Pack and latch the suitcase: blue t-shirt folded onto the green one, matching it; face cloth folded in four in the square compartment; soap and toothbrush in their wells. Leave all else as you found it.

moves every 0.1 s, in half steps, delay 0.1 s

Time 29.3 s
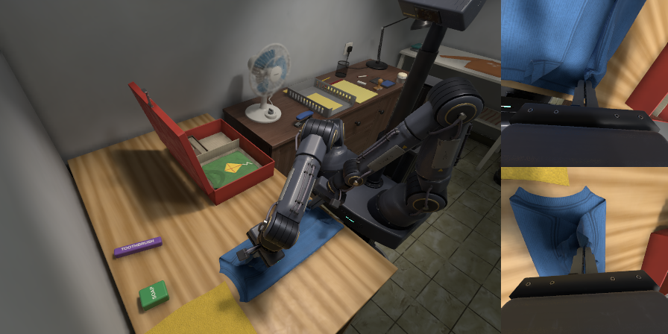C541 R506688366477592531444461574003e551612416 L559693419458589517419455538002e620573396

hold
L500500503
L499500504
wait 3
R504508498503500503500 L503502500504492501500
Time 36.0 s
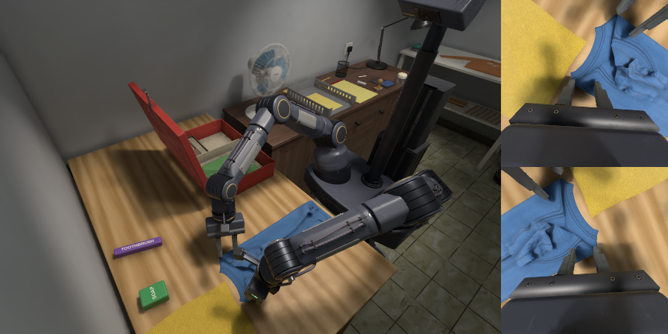C541 R485692367506595470402500479034e520609447 L503692338473595514547500588037e590611352

R501520501 L501520501
R501514501 L503514500500500500497
R501510501 L501510501500500500496
R501508501 L501506501500500500509
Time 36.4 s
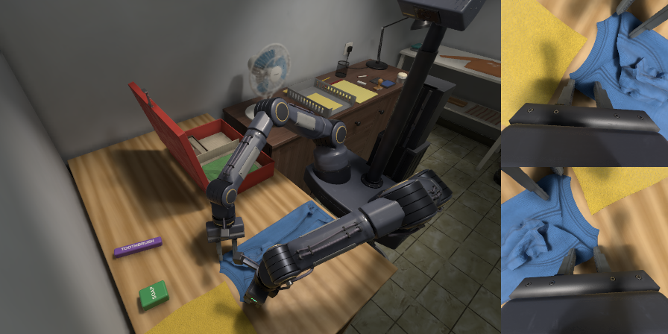C541 R485697367506595470402500479034e519611447 L503697338473595514546500589037e589613352

L501504501
hold
hold
hold
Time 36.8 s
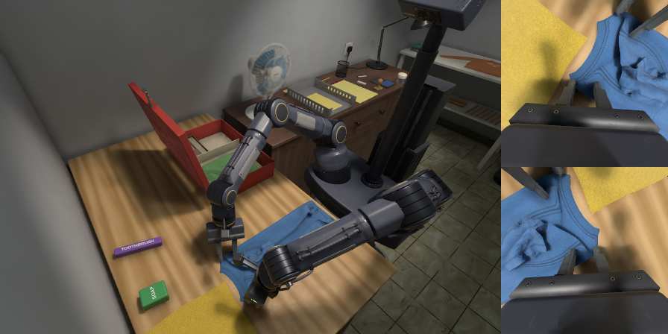C541 R485697367506595470402500479034e519611447 L503697338473595514546500589036e589613352

hold
R504502501500500500497 L504504504500500500496
R506502503500500500492 L505504507500500500490
R507502501 L505504507
R509502502500500500490 L505504507500502500490
R509502502 L505504507
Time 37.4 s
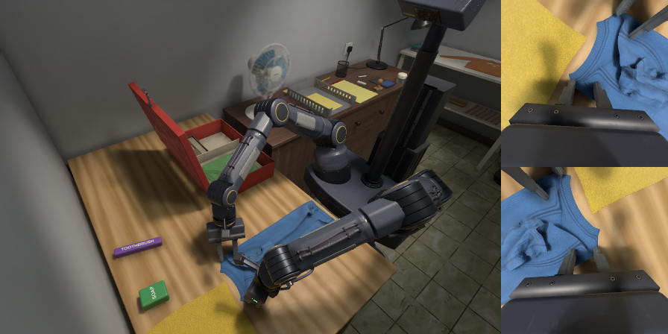C541 R485697367506595470402500479034e519611447 L503698339473595515546500589036e590613352

R509502502 L506504508
R509502502 L506504508
R509502502 L505504507500500500490
R506502503500500500490 L505504507499500499490
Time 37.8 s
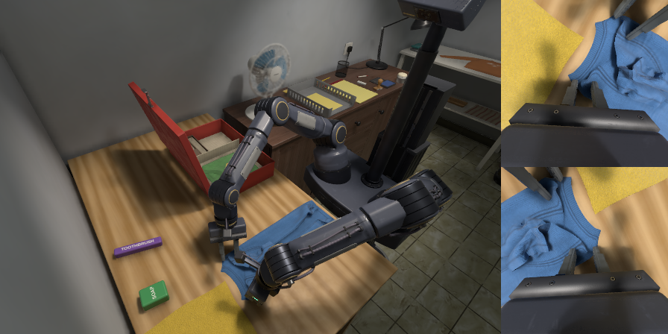C541 R487697367506595469402500479025e520610447 L504697340472595515547500588026e590612352

R506502503500500500490 L503504506499500499493
R506502503500500500494 L505504507
R509502502500500500493 L506504505500500500497
R509502502 L505504507
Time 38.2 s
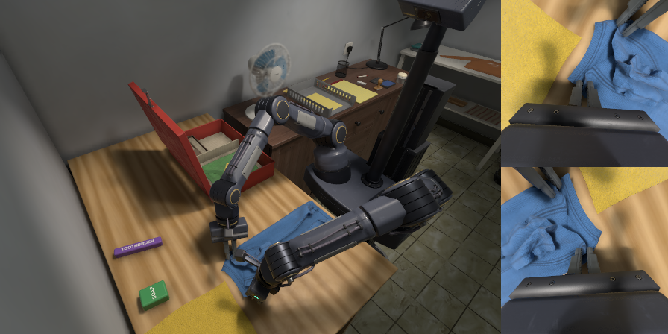C541 R488697367506595469402500479009e520610448 L504698341473595515547500588009e590611352

R509502502 L505504507
R509502502 L505504507
L507504507
R506502503501500499495 L506504505
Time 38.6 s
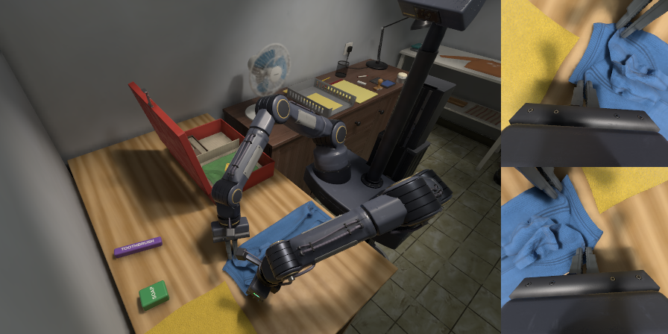C541 R489697367506595469402500479006e520609448 L505697342473595515547500588005e591611352

hold
hold
hold
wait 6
R509486505500496503500 L507488507499502501500
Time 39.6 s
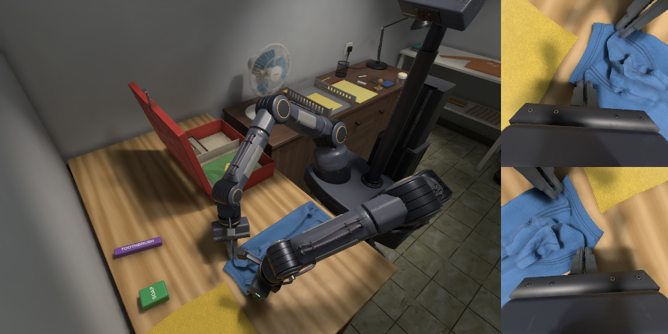C541 R489697368507595469402500479003e520609448 L505697342473595515547500588005e591610352

R513470509499494504500 L515472511497504503500
R517460511497494506500 L518460513496506504500
R518458513497494506500 L518458513494506503500
R518458513499492504500 L519458515496508502500
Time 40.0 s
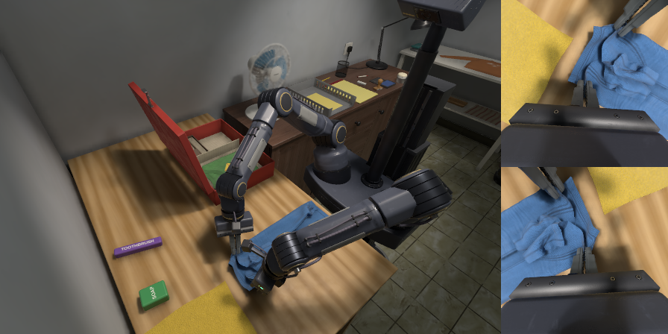C541 R492692369505595469403497475003e522604451 L508692344471595513550503587004e594606353

R518458513499492504500 L520458513497508503500
R522458515497492506500 L522456515496508504500
R523456516497492506500 L523456519496508504500
R523454519497492506500 L526454521494510503500
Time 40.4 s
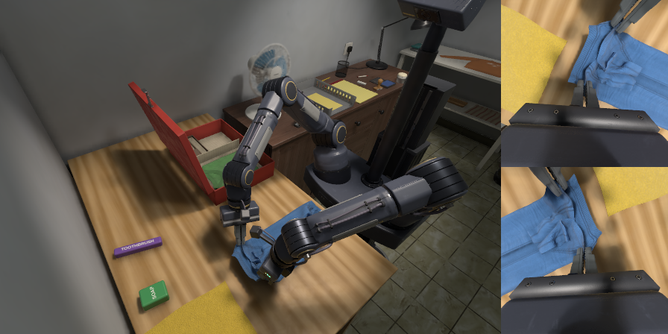C541 R496683372503594467405492470003e526598456 L512683347469594512555507584004e600599355

R523454519497490506500 L528456520494510503500
R528454520497490506500 L528456520496508504500
R529456521497490506500 L529456521495508506500
R531458523496490507500 L532456524493510505500
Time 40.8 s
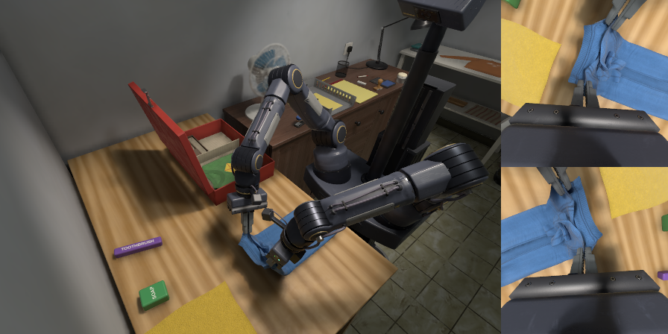C541 R501673376501594466408488464003e530591462 L517674351467594511559512580004e608591357

R532458524496490507500 L534456525493512505500
R532462524496490507500 L535462527495512506500
R534464525497488506500 L537464528495510506500
R537466528497488506500 L538468529493510505500
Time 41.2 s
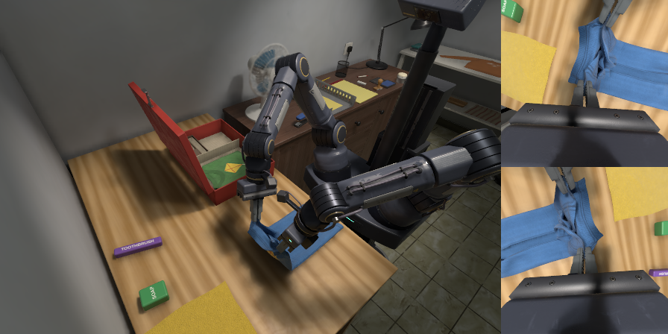C541 R507665381499593463411482457003e536585470 L524665357464593509565518574004e618585361

R538470529496490507500 L538470529493512505500
R537476528498490509500 L539476528495512506500
R538480529498488509500 L541480529495512506500
R541486529496488507500 L542486531493510505500
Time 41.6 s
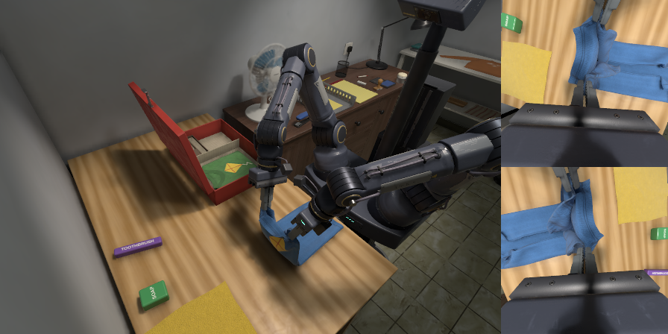C541 R515659387497592461416476451003e542580479 L532659363461592508570524567004e628580364

R540490531496488507500 L543488533493512505500
R540494531496488507500 L543494533495512506500
R537500528496490507500 L539500528495510506500
R525502517497494506500 L526502519496506502500
